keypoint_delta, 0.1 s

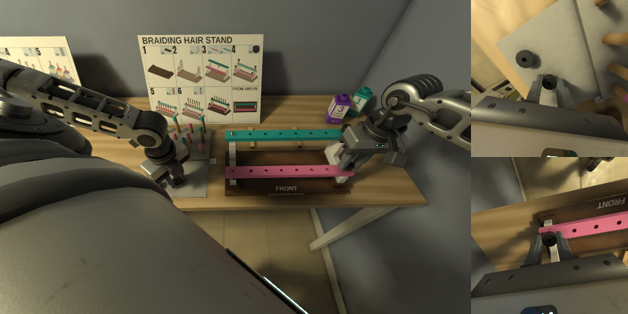R 303 390 272, 0 100 0, -100 0 -5, 27. L -178 469 271, 0 100 0, 63 0 77, 27. Base. Head 37 53. Camera 490, 0 79 61, 100 0 0

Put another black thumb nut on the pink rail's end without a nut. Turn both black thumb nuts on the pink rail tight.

R500500500474500499527500501 L504486500494499492506499508 B500500500
